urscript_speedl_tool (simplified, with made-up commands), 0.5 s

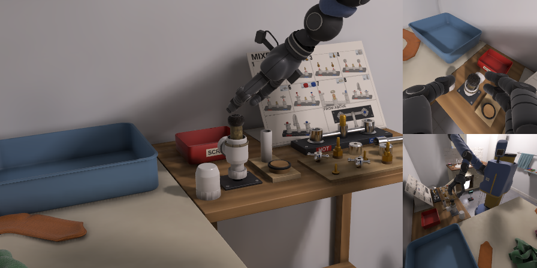R 85 293 1154, -59 69 42, 53 -5 84, 62, tips 0 -43 177, 15 42 178, -15 42 178. Base. Camera 513, -1 31 95, 100 5 0

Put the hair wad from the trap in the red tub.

speedl(in_tool([-0.022, 0.014, 0.008, -0.01, 0.14, 0.11]), a=5)
rq_move(151)
set_thumb([0.000, 0.000, 0.000])
set_index([0.000, 0.000, 0.000])
set_middle([0.000, 0.000, 0.000])
set_base([0.000, 0.000, 0.000])
